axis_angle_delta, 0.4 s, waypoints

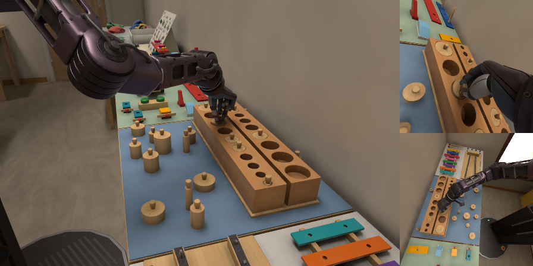R 468 -331 86, 2 1 -100, 99 13 2, 3, tips 12 32 104, 20 49 105, 5 47 105, -8 36 47, -18 35 43. Base. Camera -116 -827 423, 64 62 -45, 70 -72 -1

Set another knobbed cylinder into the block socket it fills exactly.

position: 0.0 0.0 -0.6; gripper: 0.0; thumb: 0.2 1.2 -0.4; index: -0.2 -0.7 -0.2; middle: 0.1 -0.3 -0.1; ring: 0.0 0.0 0.0; little: 0.0 0.0 0.0
base: 0.0 0.0 0.0
